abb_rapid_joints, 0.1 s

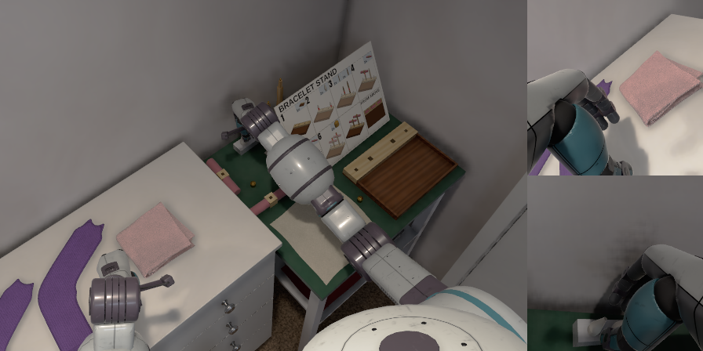R joints 54 13 -15 71 0 -68 28, 929 -266 119, 13 -5 -99, 95 -29 14, 36, tips 22 30 153, 30 86 155, 6 86 155. L joints 33 29 -8 134 26 -109 27, 561 241 264, -1 0 -100, -100 0 1, 60, tips 21 -18 153, 30 -98 154, 6 -98 154. Torso joints 538. Base. Camera 42 192 1364, 47 -28 -83, -51 -86 0
T_ROB_R: MoveAbsJ [54.1,12.7,-15.2,71.3,-0.3,-68.2,27.8], vmax, fine, tool0;
T_ROB_R: g_MoveTo 36.1;
T_ROB_R: Set_thumb [21.5,29.6,153.5];
T_ROB_R: Set_index [29.7,85.9,154.7];
T_ROB_R: Set_middle [5.7,86.3,154.6];
T_ROB_L: MoveAbsJ [32.5,29.1,-7.7,134.3,26.1,-108.6,26.6], vmax, fine, tool0;
T_ROB_L: g_MoveTo 60.0;
T_ROB_L: Set_thumb [21.1,-17.6,153.0];
T_ROB_L: Set_index [29.7,-97.9,154.4];
T_ROB_L: Set_middle [6.0,-98.2,154.2];
Set_torso [538.5];
Set_base [0.0,0.0,0.0];

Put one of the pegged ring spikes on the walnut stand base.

T_ROB_R: MoveAbsJ [53.9,12.6,-15.2,69.3,-0.7,-65.3,28.1], vmax, fine, tool0;
T_ROB_R: g_MoveTo 36.0;
T_ROB_R: Set_thumb [21.6,30.2,152.9];
T_ROB_R: Set_index [29.7,86.1,154.2];
T_ROB_R: Set_middle [6.0,86.9,154.2];
T_ROB_L: MoveAbsJ [32.5,29.1,-7.7,134.3,26.2,-108.7,26.6], vmax, fine, tool0;
T_ROB_L: g_MoveTo 60.1;
T_ROB_L: Set_thumb [20.9,-17.6,152.9];
T_ROB_L: Set_index [29.7,-98.0,154.4];
T_ROB_L: Set_middle [6.0,-98.1,154.0];
Set_base [0.0,-0.1,0.0];
